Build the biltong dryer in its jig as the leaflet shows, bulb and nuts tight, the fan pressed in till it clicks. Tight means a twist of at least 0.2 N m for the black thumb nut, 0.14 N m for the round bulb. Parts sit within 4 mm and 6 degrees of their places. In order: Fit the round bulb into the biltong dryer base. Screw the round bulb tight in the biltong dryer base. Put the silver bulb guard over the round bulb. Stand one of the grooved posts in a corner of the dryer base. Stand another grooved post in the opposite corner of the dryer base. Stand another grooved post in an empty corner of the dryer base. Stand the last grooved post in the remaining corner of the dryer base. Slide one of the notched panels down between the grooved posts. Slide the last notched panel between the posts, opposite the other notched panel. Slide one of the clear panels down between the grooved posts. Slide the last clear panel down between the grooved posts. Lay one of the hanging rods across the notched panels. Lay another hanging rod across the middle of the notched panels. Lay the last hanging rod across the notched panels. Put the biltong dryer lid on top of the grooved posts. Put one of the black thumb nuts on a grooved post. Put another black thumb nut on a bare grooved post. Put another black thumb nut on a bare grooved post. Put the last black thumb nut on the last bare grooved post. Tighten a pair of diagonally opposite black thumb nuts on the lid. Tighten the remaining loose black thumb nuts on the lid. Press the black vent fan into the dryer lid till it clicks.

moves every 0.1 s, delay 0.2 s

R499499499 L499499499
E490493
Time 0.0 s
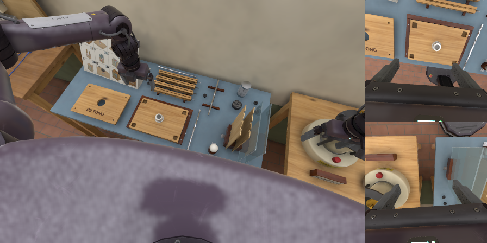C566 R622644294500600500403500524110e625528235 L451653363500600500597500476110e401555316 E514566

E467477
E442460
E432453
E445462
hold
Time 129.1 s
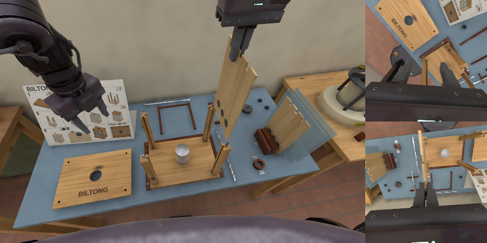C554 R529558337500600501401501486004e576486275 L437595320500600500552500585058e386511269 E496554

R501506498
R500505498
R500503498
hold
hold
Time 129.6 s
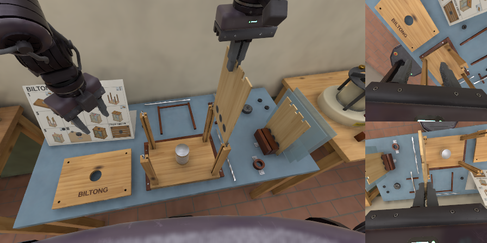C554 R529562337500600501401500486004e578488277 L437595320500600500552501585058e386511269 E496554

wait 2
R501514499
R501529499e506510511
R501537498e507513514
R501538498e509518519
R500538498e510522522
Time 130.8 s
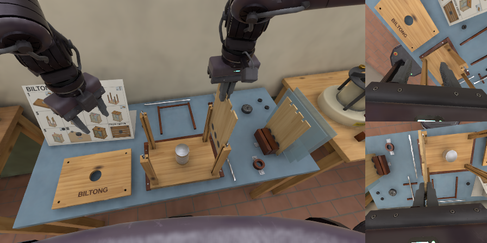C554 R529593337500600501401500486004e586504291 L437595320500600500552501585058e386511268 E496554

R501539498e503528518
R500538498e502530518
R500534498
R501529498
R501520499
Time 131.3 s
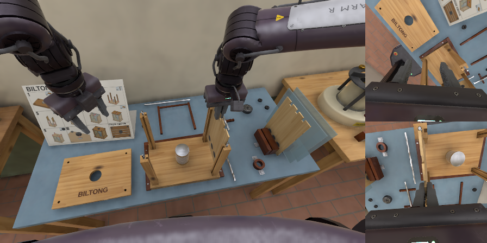C554 R529615336500600500401500486004e587519300 L437595320500600500552500585058e386511268 E496554

R500513499e499512506
R500506499
hold
hold
R501501498500500500514
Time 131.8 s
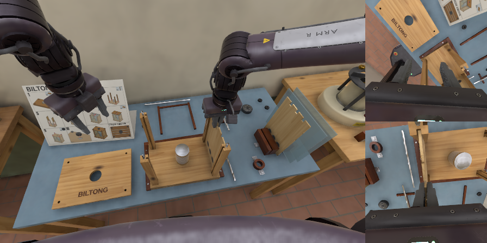C554 R529623337500600501401500486004e587523302 L437595320500600500552501585058e386511268 E496554

hold
hold
hold
hold
hold
hold
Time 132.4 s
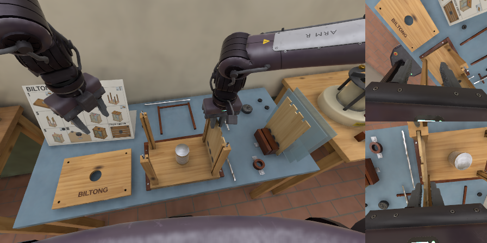C554 R529624336500600500401500486018e587523302 L437595320500600499552501585058e386511268 E496554

hold
hold
hold
R500499500
hold
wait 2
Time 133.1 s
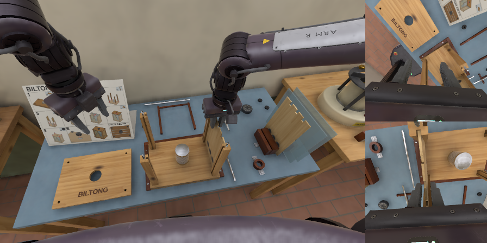C554 R529623337500600501401500486018e587523302 L437595320500600499552501585058e386511268 E496554

R500486499 L490499509e505494500
R501472499 L479499520e506492501
R505467500 L470499529e506496505
R512469502 L466499533
R527480507 L468499531501500500500
R543491511 L475499525
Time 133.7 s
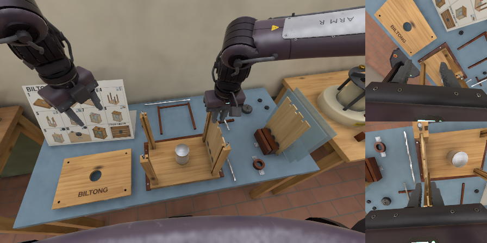C554 R529614337500600501401500486018e589519299 L429595329500600499552501585058e388509269 E496554

R552498511499499501500e524503483 L487499513
R555499511499499501504e522503483
R554499512500500500500e519504485
R553500512
R552500512
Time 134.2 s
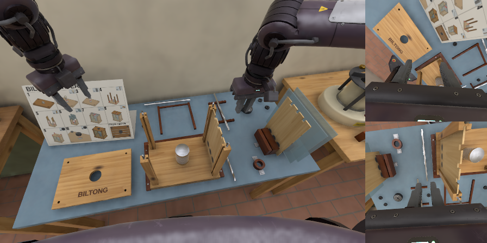C554 R555608343499600500401499485018e603519287 L418594339500600500552500585058e389509271 E496554

R552500512
R553500513500499500500e506503494
R553499513e503501497
R552499512e501502500
R551499511e499503504
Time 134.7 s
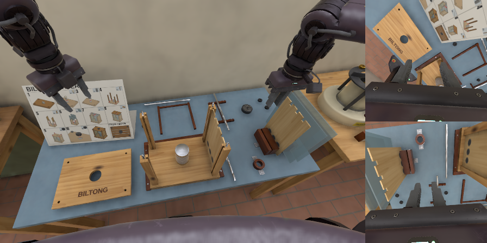C554 R584609350498600499401498484022e610522282 L418594339500600500552500585058e389509271 E496554

R545499510e496502507
R536500508
R519499505 L499500499
R505498501
hold
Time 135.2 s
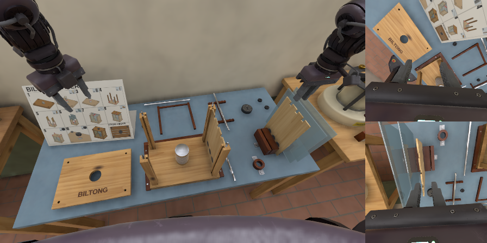C554 R608609356498600499401498484022e609523283 L418594339500600500552500585058e389509271 E496554

hold
hold
hold
R499500499
R498500498
R498499498
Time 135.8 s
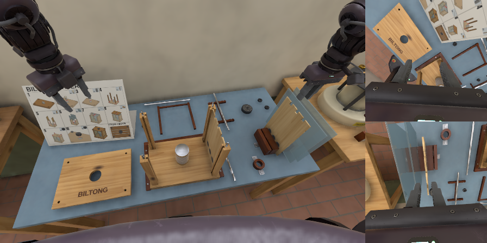C554 R608609356499600500401499484022e609523283 L418594339500600500552500585058e389509271 E496554

hold
hold
hold
R499511499
R499522498e502515506
R499525498e502517506
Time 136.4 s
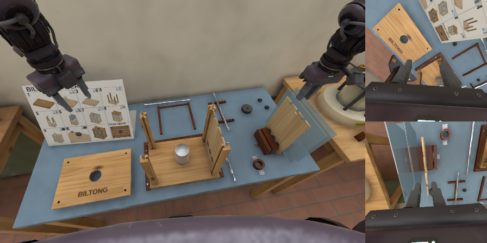C554 R608609356499600500401499484022e609524283 L418594339500600500552500585058e389509271 E496554

R500521498e502516505
R499518498e501514505
R499517498e500511505
R499517499e499512506
R499516499e500513504
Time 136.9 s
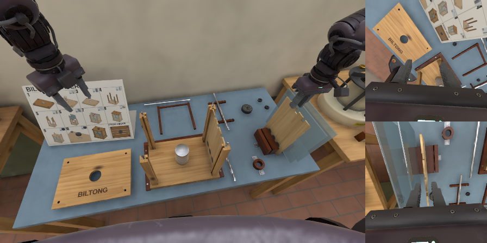C554 R607622356499600499401499484022e611532284 L418594339500600500552500585058e389509271 E496554

R499509499
hold
hold
R499499498500499500478
hold
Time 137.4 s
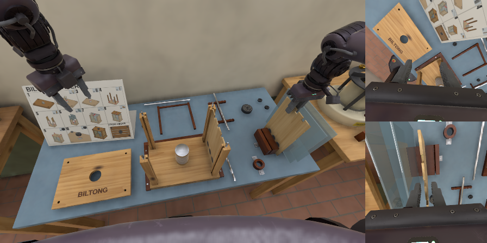C554 R607627356499600500401499484022e612535285 L418594339500600500552500585058e389509271 E496554

hold
hold
hold
hold
hold
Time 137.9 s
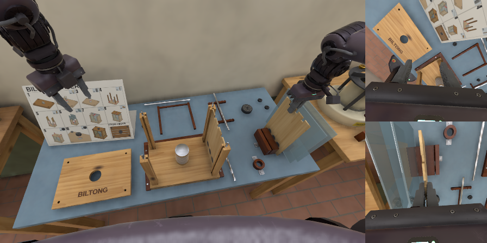C554 R607628356499600499401499483004e612535285 L418594339500600500552500585058e389509271 E496554

hold
R499486498
R499474499
R499469499
R498469499
R490470503502495500500
R480472508503489501500
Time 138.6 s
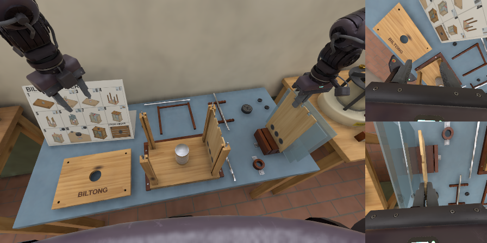C554 R607617356499600500401499483004e612533284 L418594339500600500552500585058e389509271 E496554

R472473512503485501500
R467474515504483502500e485485512
R466474514504482502500
R466474513504482502500
R466475512504482501500
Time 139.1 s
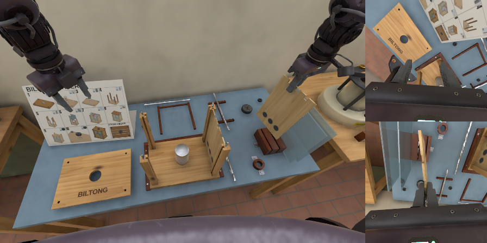C554 R595603362496600505408498460004e609526285 L418594339500600500552500585058e389509271 E496554

R466475511504481501500
R465475509504481501500e483485507
R465475507504482501500e481481506
R465475505504482501500e481482506
R465476504504481501500e482486506
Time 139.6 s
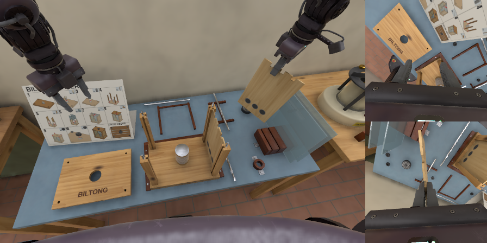C554 R576590369491599510428501430004e601519289 L418594339500600500552500585058e389509271 E496554

R465477502504481500500
R465478501504481500500
R466478499504482500500
R466478497504482500500
R466479495503481499500
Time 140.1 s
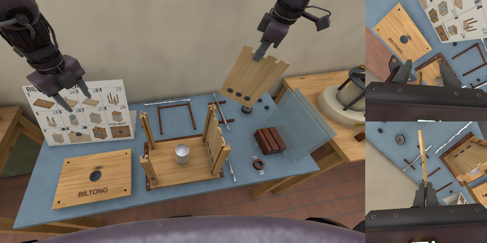C554 R555576372486598514461507408004e592510291 L418595339500600500552500585058e389509271 E496554

R465480494503481499500e478486503
R466480494504482499500e478483499
R467481492504482499500e478483497
R467482490503481499500
R468483489503481499500
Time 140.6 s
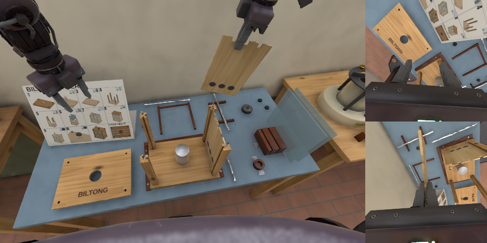C554 R538566370484598514492513401004e584503291 L418595339500600500552500585058e389509271 E496554

R468484488503481498500
R469485486503482498500
R469486485502482498500
R469487484502481498500
R470488483503481498500
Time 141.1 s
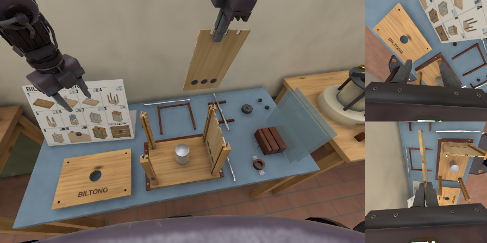C554 R518557363482598513531518407004e572496289 L418594339500600500552500585058e389509271 E496554

R471489482502481498500
R472490481502482498500e478490494
R473491481502482497500e479490493
R474492479502481497500e480492494
R474493478501481497500
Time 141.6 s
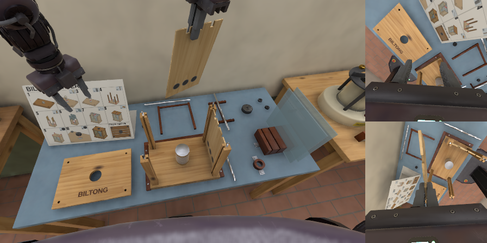C554 R502552354483598510563519424004e563490286 L418594339500600500552500585058e389509271 E496554

R476494477501482497500
R476495477501482497500
R477497476501481497500
R478498476501481497500
R479499475501482496500
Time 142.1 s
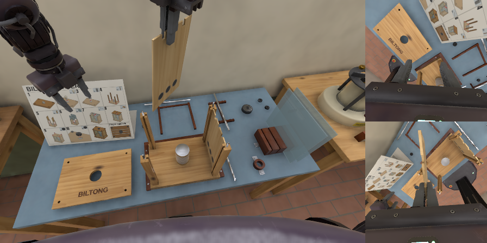C554 R487549343486599506586515452004e553487282 L419595339500600500552500585058e390509272 E496554

R480499474500482496500
R481501474500482496500
R481502474500481496500
R483503473499481496500
R484504473499482496500
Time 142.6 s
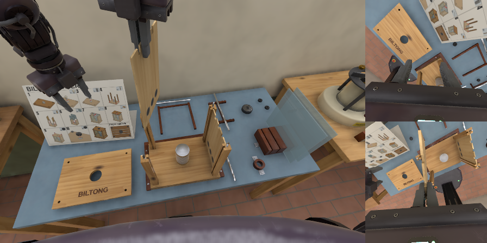C554 R476550331492600503598508482004e545485278 L419595340500600500552500585058e390509272 E496554

R484504474499483496500
R485503476500484496500
R492502485500490498500
hold
R502499499
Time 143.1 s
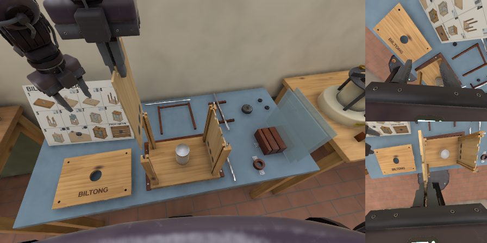C554 R467552318500600500599500515004e536483271 L419595340500600500552500585058e390509272 E496554

hold
hold
hold
R502499497
hold
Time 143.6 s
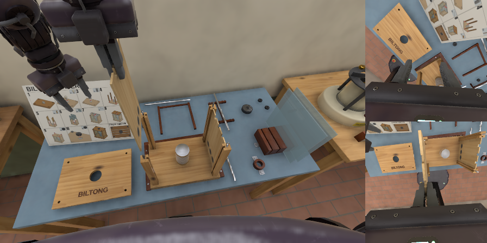C554 R467552318499600500599501515004e535483271 L419595340500600500552500585058e390509272 E496554

hold
hold
R503502499
R503506499501501499500
R503515499
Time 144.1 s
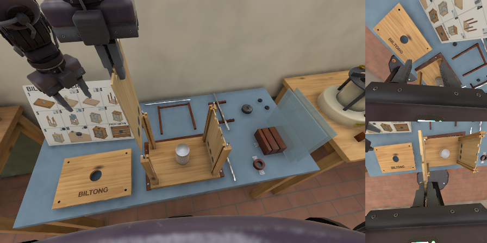C554 R467552317500600500599500515004e536483272 L419595340500600500552500585058e390509272 E496554

R502521499500500500500
R502518499
R501510500
R501506499
R501505497
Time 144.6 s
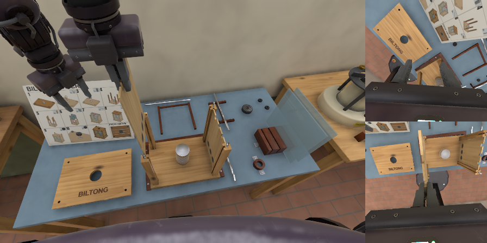C554 R468561318500600500599500514004e538485276 L419595340500600500552500585058e390509272 E496554

R502505497
R502504499
hold
hold
hold
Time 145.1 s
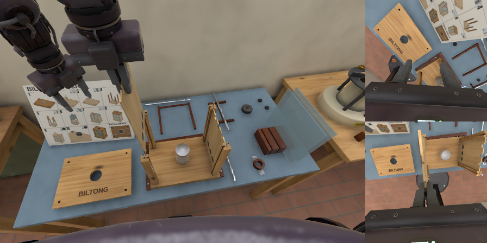C554 R467562318500600502599500514004e538486277 L419595340500600500552500585058e390509272 E496554

hold
R502495498
R502488498
R501484499
R501483498
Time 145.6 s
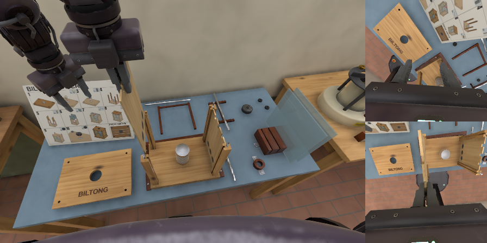C554 R468560318500600500599500514004e538485277 L419595340500600500552500585058e390509272 E496554

R501483498
R502484498
R502490499
hold
hold
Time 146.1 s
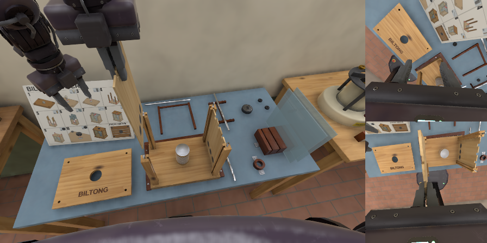C554 R468552318500600500599500514004e536483272 L419594340500600500552500585058e390509272 E496554

hold
hold
hold
R502500499
hold
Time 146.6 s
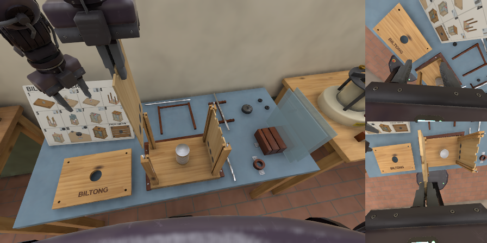C554 R468552318500600500599500514004e536483271 L419595340500600500552500585058e390509272 E496554

hold
R502499499
hold
R501500498499500500500
R501502498497500500500
R501509498497500500500
R501519499
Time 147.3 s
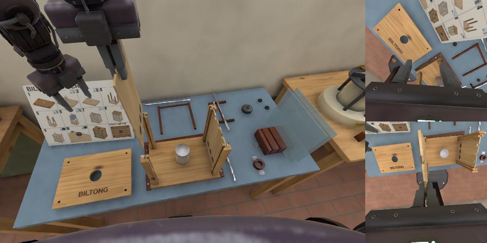C554 R468553318500600498599500514004e535484272 L419594340500600500552500585058e390509272 E496554

R501521499
R502513499
R502507498
R501506498
R501504498
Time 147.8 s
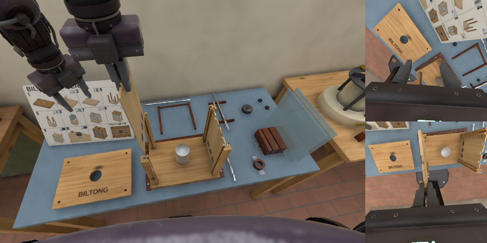C554 R468561317500600497599500514004e537486277 L419595340500600500552500585058e390509272 E496554

hold
hold
hold
hold
R502514499
R502529499
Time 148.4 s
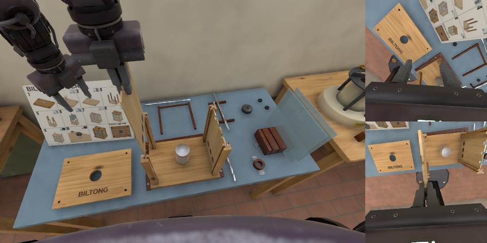C554 R468562317500600497599500514004e537486278 L419595340500600500552500585058e390509272 E496554

R502537499
R501538500
R501539499
R502539498
R502539498
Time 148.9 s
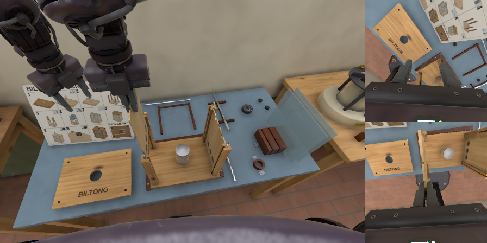C554 R468582318500600497599500514004e538494288 L419595340500600500552500585058e390509272 E496554

R502539499
R501539499
R501539499
R502539499
R502538498e489519510
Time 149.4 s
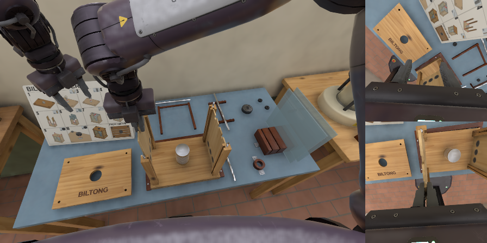C554 R468602318500600497599500514004e537501296 L419594340500600500552500585058e390509272 E496554

R502533499
R501528499
R501520499
R502513499
R502506499
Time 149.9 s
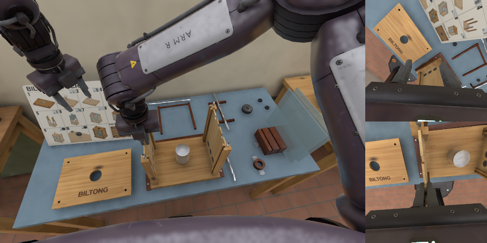C554 R468621318500600497599500514004e533511302 L419594339500600500552500585058e390509272 E496554

hold
hold
R501500498500500500514
hold
hold
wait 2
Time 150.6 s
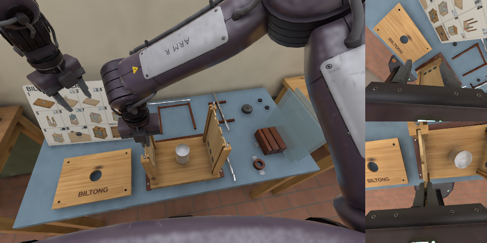C554 R468623318500600497599500514007e532513303 L419594340500600500552500585058e390509272 E496554

hold
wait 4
R501499500
hold
hold
hold
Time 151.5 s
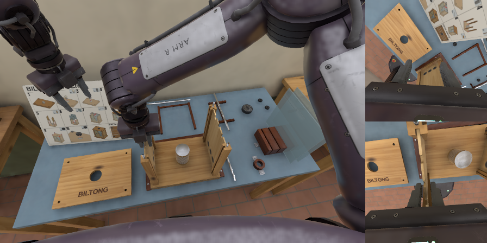C554 R468623318500600497599500514018e532513303 L419594340500600500552500585058e390509272 E496554

R501486500
R502472500
R506467501
R513469502501500500500
R528479505502500500500
R544491508503500500500e534486497
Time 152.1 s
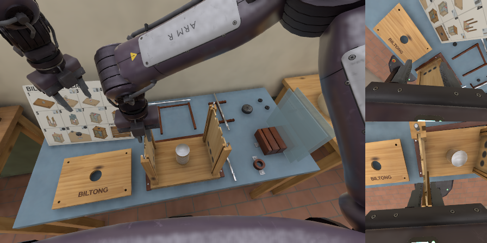C554 R469614318500600497599500514018e535508300 L419594339500600500552500585058e390509272 E496554

R553498510503500500500e540488497
R555499510504500501500e542491496
R554500510504500501500e542493494
R554500510504500500500
R554500509504500500500e544502493
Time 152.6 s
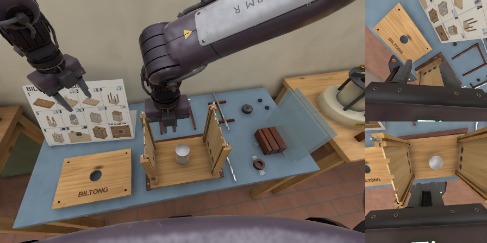C554 R494608323499600503599501514018e559500297 L419594340500600500552500585058e390509272 E496554

R553500509504500500504e552514497
R554501510503499500500e557524497
R555501510503499500500e557529493
R555500510504500500500e555531487
R554500510504500500500e549526480
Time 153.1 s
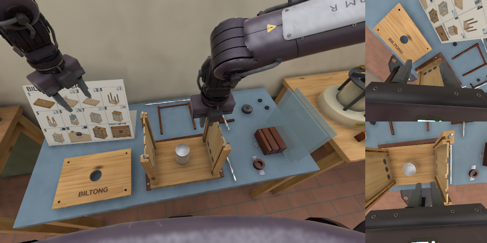C554 R523609329498599510599501515018e589508292 L418594340500600500552500585058e390509272 E496554

R553500509504500500500e544527476
R553499510504500500500e541526472
R554500510504500500500e534523470
R554500510504500500500e529521469
R553500510504500500500
